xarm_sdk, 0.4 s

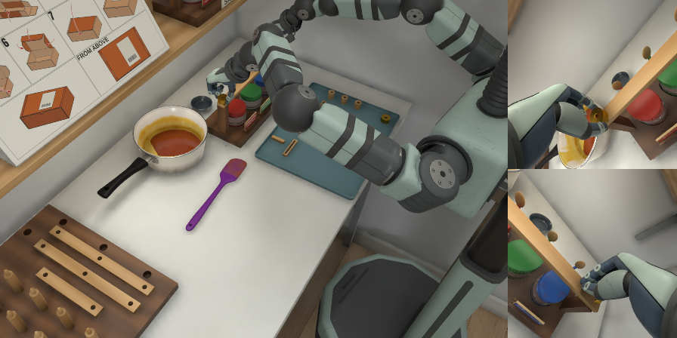R 683 -37 147, 1 -1 -100, 98 18 1, 0, tips 13 37 104, 20 41 105, 6 40 104, -8 36 47. L 638 207 148, 0 1 -100, -98 -19 0, 12, tips 11 -21 105, 14 -55 105, 6 -37 59, -8 -35 52. Base. Camera -48 888 971, 42 -50 -76, -74 -67 3
right.set_servo_cartesian([682.6, -37.0, 146.5, 179.6, 0.5, 100.7])
right.set_gripper_position(0)
right.move_thumb(13.3, 36.8, 103.6)
right.move_index(19.9, 40.9, 105.0)
right.move_middle(6.5, 40.5, 104.4)
right.move_ring(-8.4, 36.4, 46.7)
left.set_servo_cartesian([638.0, 207.2, 148.3, 180.0, 0.6, -79.0])
left.set_gripper_position(129)
left.move_thumb(10.8, -21.3, 104.9)
left.move_index(13.9, -55.0, 105.4)
left.move_middle(5.7, -37.3, 58.7)
left.move_ring(-8.4, -34.8, 52.4)
base.move(0.0, 0.0, 0.0)

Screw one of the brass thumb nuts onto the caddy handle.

right.set_servo_cartesian([681.1, -37.5, 139.9, 180.2, 0.6, 100.7])
right.move_thumb(14.0, 48.8, 98.6)
right.move_index(18.4, 34.7, 102.7)
right.move_middle(4.9, 35.6, 101.5)
right.move_ring(-8.4, 35.8, 47.1)
left.set_servo_cartesian([638.8, 207.6, 147.8, 179.9, 0.7, -79.0])
left.set_gripper_position(0)
left.move_thumb(5.1, -36.5, 103.0)
left.move_index(20.3, -41.2, 102.5)
left.move_middle(5.7, -37.3, 58.8)
left.move_ring(-8.4, -34.8, 52.5)
